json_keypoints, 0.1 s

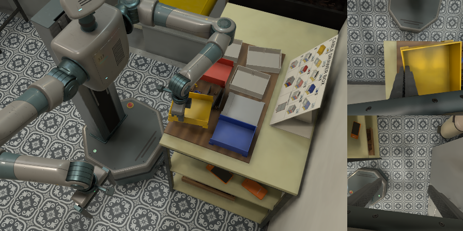R 442 -510 261, 0 0 -100, 0 -100 0, 128. L 485 -23 139, 0 0 -100, -31 95 0, 2. Base. Camera 881 -627 1439, -29 40 -87, 85 52 -4
{"right": {"points": [441.8, -510.7, 380.7, 441.5, -436.5, 260.8, 441.6, -584.5, 260.5]}, "left": {"points": [485.2, -22.8, 259.3, 481.8, -12.4, 139.3, 488.5, -33.3, 139.3]}, "base": [0.0, 0.0, 0.000]}

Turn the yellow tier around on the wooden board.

{"right": {"points": [442.1, -510.7, 380.5, 442.0, -436.5, 260.6, 442.1, -584.5, 260.5]}, "left": {"points": [501.3, -23.3, 259.4, 496.1, -14.6, 139.4, 506.2, -31.8, 139.4]}, "base": [-0.1, 0.0, 0.000]}
